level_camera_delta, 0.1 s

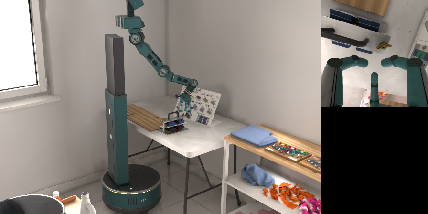R 195 1132 3221, -2 100 -6, 94 4 34, 33, tips 0 -25 137, 22 13 136, -21 12 137. Base. Camera 1288, 0 32 95, 100 0 0

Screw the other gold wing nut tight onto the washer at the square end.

R498502503500482501500t500500500i500500500m500500500 B500500500
